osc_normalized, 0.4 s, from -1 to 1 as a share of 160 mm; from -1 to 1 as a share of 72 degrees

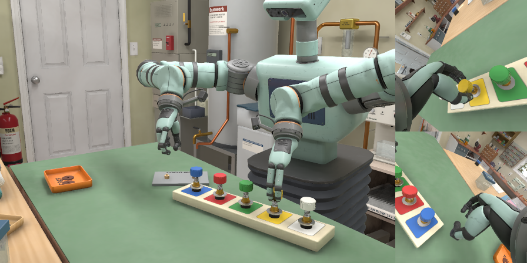R 536 -105 979, -6 17 -98, 96 29 0, 15, tips 14 20 91, 14 59 92, 5 37 62. L 498 171 942, -1 -1 -100, -90 -43 1, 33, tips 13 -17 104, 21 -62 105, 5 -62 105. Base. Camera 1191 576 1263, -72 -65 -23, -67 74 0

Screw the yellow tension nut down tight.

[0.000, 0.001, 0.000, 0.000, 0.000, 0.000, 0.61, 0.000, 0.000, 0.000, 0.000, 0.000, 0.000, 0.000, 0.000, 0.000, -0.005, -0.009, -0.011, 0.007, 0.004, 0.434, 0.18, 0.000, 0.000, 0.000, 0.000, 0.000, 0.000, 0.000, 0.000, 0.000, 0.000, 0.000, 0.000]
